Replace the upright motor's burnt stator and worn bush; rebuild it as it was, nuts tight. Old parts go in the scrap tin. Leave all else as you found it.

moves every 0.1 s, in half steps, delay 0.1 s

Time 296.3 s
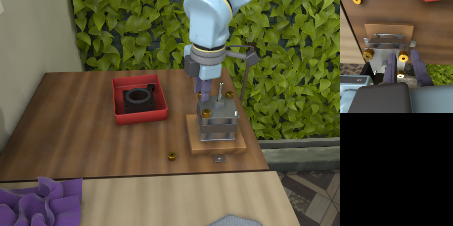C539 R520593374500600499457501590025e578493346

R509502508498386501500
R507502510498386501500
R504502512498388501500
R502500513498388501500
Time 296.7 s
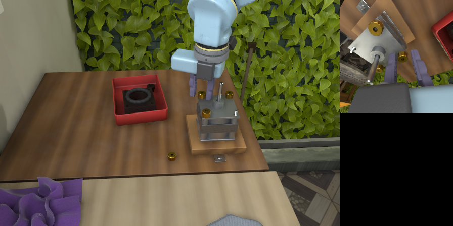C539 R521593376500600499403501526025e582493354

R498500511498398501500
R495500506501416502500
R492502503500442500474
R494500499500474500500
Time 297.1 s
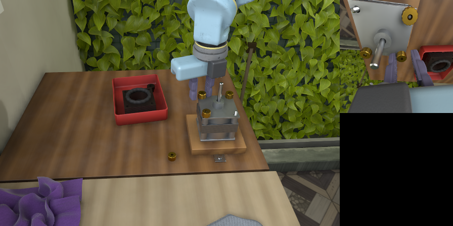C539 R521593378500600500410500457025e586495361

R496500498500510500500
R499500496500544500500
R498500494500574500500
R498500491500598500500
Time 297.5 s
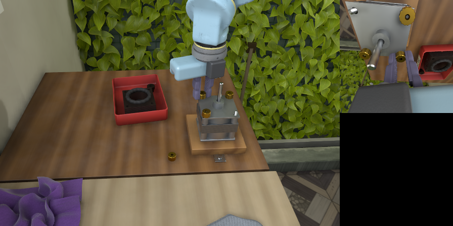C539 R521593378500600499404500471015e585496361

R497500490500610500500
R496500491502614499500
R494500492502616499500
R492500493502618499500
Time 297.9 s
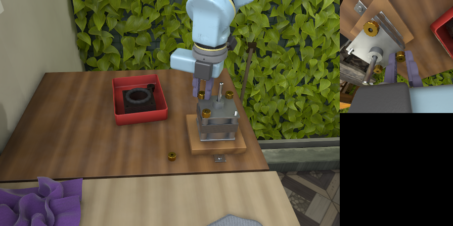C539 R520593376500600499413501549015e582494354

R491500494500620500500
R491500494500620500500
R489500496502620499500
R489500498500622497500
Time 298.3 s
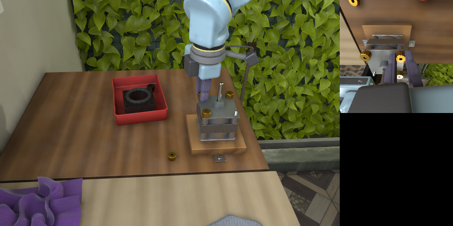C539 R519594375500600499482501598015e577493346

R490500500499620498500
R490500503500620500500
R491500504502620499500
R491500504502622499500
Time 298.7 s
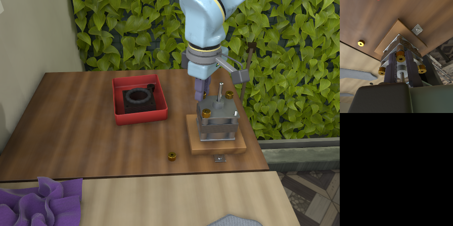C539 R517594376500600499565501576015e572495339

R494500505500620500500
R495500506500620500500
R498500507502622499500
R499500506502620499500
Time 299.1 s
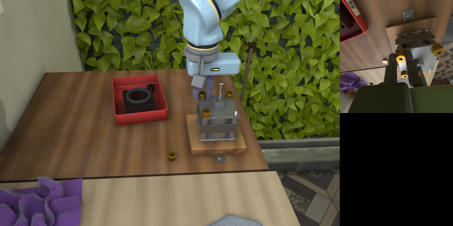C539 R517594377500600499600500498015e567497332

R499500506500620500500
R502500506500620500500
R504500505500620500500
R504500502502622499500
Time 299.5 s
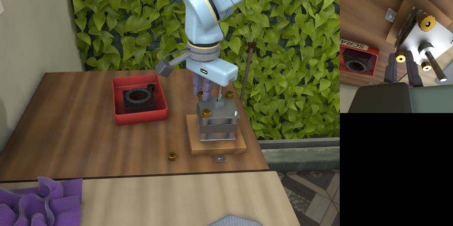C539 R518594379501600499562499421015e561502324

R506500501502622499500e468534454
R504500499500618500500
R505500496500620500500
R505500496502620499500
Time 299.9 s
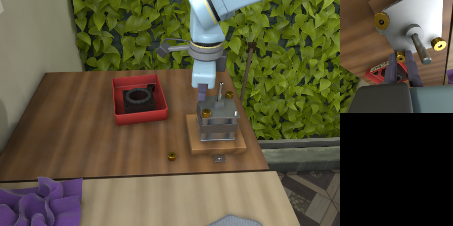C539 R519594379501600499477499403015e555508316

R504500495502612499500
R501498494503592500500
R499498496501566502500
R498498497501534502500
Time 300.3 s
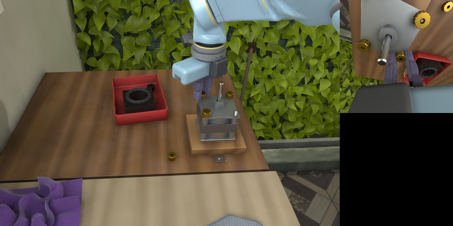C539 R520594378501600499417500444015e549517308

hold
hold
R499498498500500500510
R500498500500496500500
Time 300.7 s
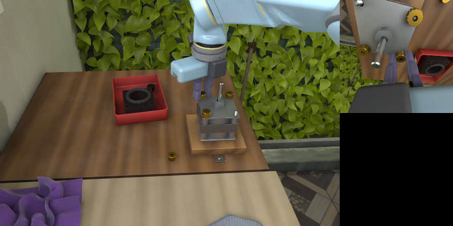C539 R520594378501600499412500452015e548518307

R501498504501472502500
R500500507500442503500
R497500510498414501500
R492500509500392500500
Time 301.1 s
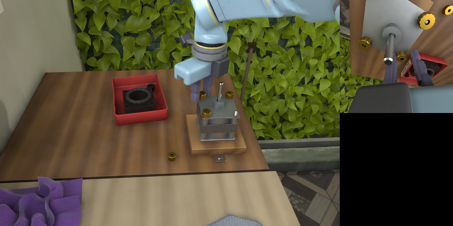C539 R521594379500600499431499428025e550515309

R489498506500384500500
R487498502498382501500
R487498500498382501500
R488500497500382503500
